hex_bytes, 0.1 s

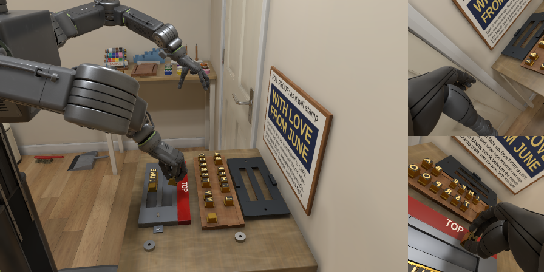R -87 483 667, 0 100 0, 100 0 -8, 15, tips 13 26 104, 20 53 105, 5 52 106, -8 34 49, -18 33 44. L -41 342 1032, 0 100 0, -99 0 16, 81, tips 13 10 103, 18 -89 104, 3 -90 105, -11 -90 102, -24 -88 86. Base. Camera 555, 0 47 88, 100 0 0

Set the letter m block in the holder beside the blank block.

7FC7548587E77FF791FFF800800800800800800800800800800800800800800800800800800800800800000800800800800800800800800800800800800800800800800800800
